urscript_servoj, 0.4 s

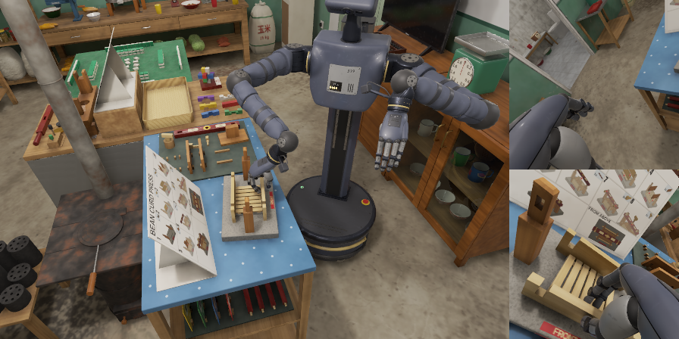R joints 94 24 -111 85 70 -94 132, 592 -179 96, -2 5 -100, 36 -93 -5, 15, tips 15 29 125, 24 58 126, 6 60 126, -10 43 56, -22 42 51. L joints 82 50 -58 118 64 -98 58, 520 200 297, 0 0 -100, -100 0 0, 96, tips 15 12 123, 21 -106 124, 4 -106 125, -13 -107 122, -28 -104 102. Torso joints 658. Base. Camera 1402 176 957, -68 -32 -65, -38 92 -5
servoj([1.6437, 0.4154, -1.9338, 1.4888, 1.2165, -1.6356, 2.3037]) # right
rq_move(215) # right
set_thumb([0.015, 0.029, 0.125]) # right
set_index([0.024, 0.058, 0.126]) # right
set_middle([0.006, 0.060, 0.126]) # right
set_ring([-0.010, 0.043, 0.056]) # right
set_little([-0.022, 0.042, 0.051]) # right
servoj([1.4342, 0.8727, -1.0141, 2.0598, 1.1115, -1.7137, 1.0187]) # left
rq_move(0) # left
set_thumb([0.015, 0.012, 0.123]) # left
set_index([0.021, -0.106, 0.124]) # left
set_middle([0.004, -0.106, 0.125]) # left
set_ring([-0.013, -0.107, 0.122]) # left
set_little([-0.028, -0.104, 0.102]) # left
set_torso([0.658])
set_base([0.000, 0.000, 0.0000])

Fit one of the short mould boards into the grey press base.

servoj([1.7303, 0.4750, -1.9232, 1.5587, 1.2512, -1.6694, 2.2673]) # right
rq_move(161) # right
set_thumb([0.015, 0.021, 0.125]) # right
set_index([0.024, 0.072, 0.126]) # right
set_middle([0.006, 0.072, 0.125]) # right
set_ring([-0.010, 0.040, 0.062]) # right
set_little([-0.022, 0.040, 0.056]) # right
servoj([1.4349, 0.8716, -1.0144, 2.0612, 1.1112, -1.7152, 1.0204]) # left
set_base([0.000, 0.000, 0.0002])
